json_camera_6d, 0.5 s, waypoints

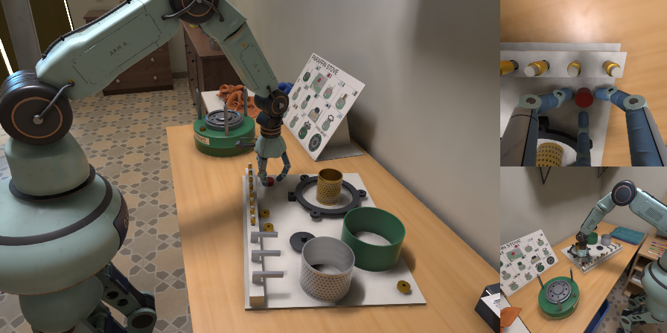R 60 33 1098, 1 85 53, 47 -47 75, 41, tips 0 -29 147, 25 14 146, -25 14 147. Base. Camera 644, -1 -85 -53
{"arm": {"position": [0.060, 0.033, 1.098], "rotation": [-0.884, -0.241, 0.401, 0.468, -0.470, 0.749], "gripper": 0.041, "thumb": [0.000, -0.029, 0.147], "index": [0.025, 0.014, 0.146], "middle": [-0.025, 0.014, 0.147]}, "base": [0.000, 0.000, 0.000]}

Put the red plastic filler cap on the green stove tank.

{"arm": {"position": [0.060, 0.041, 1.103], "rotation": [-0.884, -0.240, 0.402, 0.468, -0.471, 0.748], "gripper": 0.032, "thumb": [0.000, -0.024, 0.147], "index": [0.021, 0.012, 0.146], "middle": [-0.020, 0.011, 0.147]}, "base": [0.000, 0.000, 0.000]}
